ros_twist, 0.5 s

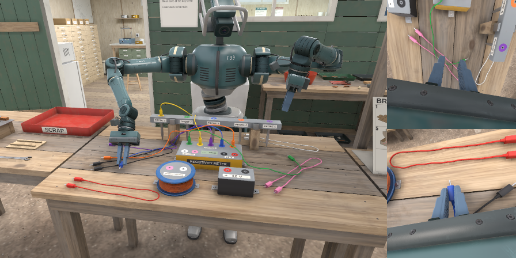R 585 -332 43, 70 7 -71, 9 -100 -1, 12. L 468 267 259, -4 -17 -98, -99 17 1, 26. Base. Camera 1358 61 539, -91 -13 -40, -15 99 0

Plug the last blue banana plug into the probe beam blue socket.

right_twist: {linear: {x: -0.131, y: 0.177, z: 0.155}, angular: {x: 0.00, y: 0.01, z: 0.58}}
right_gripper: {position: 0.000}
left_twist: {linear: {x: 0.001, y: 0.000, z: 0.000}, angular: {x: 0.00, y: 0.00, z: 0.00}}
left_gripper: {position: 0.026}
cmd_vel: {linear: {x: 0.000, y: 0.000}, angular: {z: 0.000}}
